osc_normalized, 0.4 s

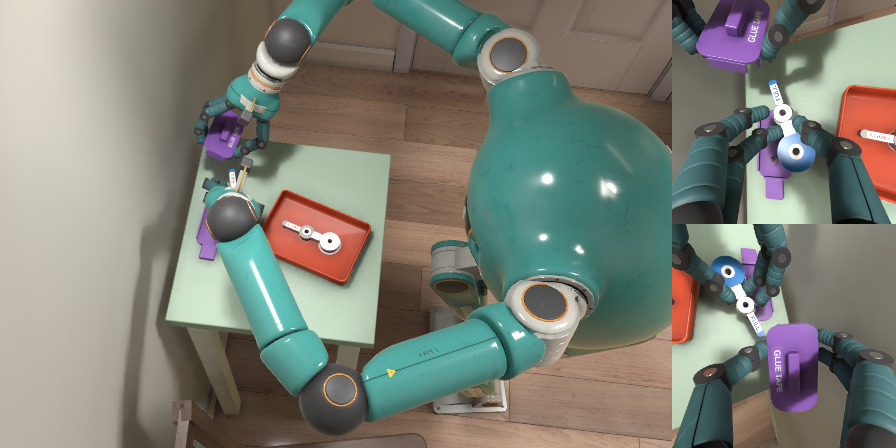R 593 -112 901, 47 31 -83, 88 -26 40, 49, tips 0 -24 145, 12 42 147, -12 42 147. L 576 -27 865, 10 -59 -80, -94 21 -28, 16, tips 0 18 148, 12 -24 147, -12 -7 145. Base. Camera 422 609 2059, -2 -44 -90, -100 -2 3

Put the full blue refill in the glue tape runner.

[0.000, 0.000, 0.000, 0.000, 0.000, 0.000, 0.45, 0.000, 0.000, 0.000, 0.000, 0.000, 0.000, 0.000, 0.000, 0.000, 0.130, 0.053, -0.022, -0.008, 0.010, -0.373, 0.99, 0.000, 0.000, 0.000, 0.000, 0.000, 0.000, 0.000, 0.000, 0.000, 0.000, 0.000, 0.000]
